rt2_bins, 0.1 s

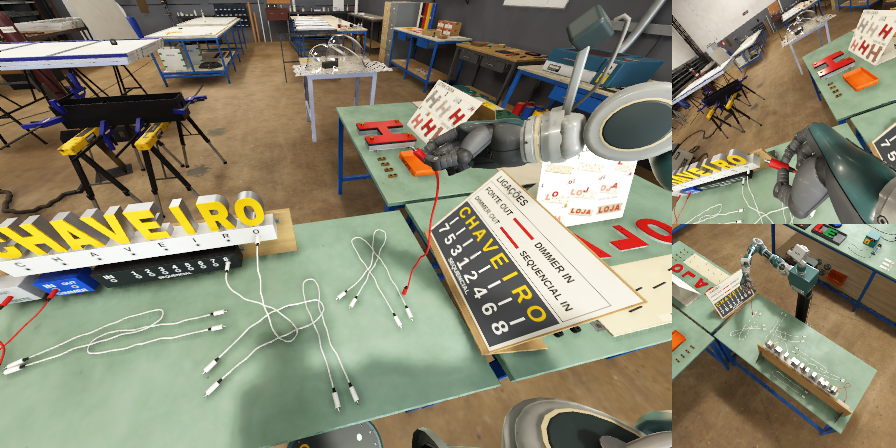R 433 -226 471, 15 86 -49, 93 -29 -22, 1, tips 17 34 106, 19 55 108, 6 46 62, -10 43 56, -22 42 51. Base. Head -11 46. Camera 130 -21 668, 68 -14 -72, -20 -98 0

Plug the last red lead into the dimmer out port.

0 128 128 129 128 128 128 255 128 128 128 128 128 128 128 128 128 128 128 128 128 128 128 128 128 128 128 128
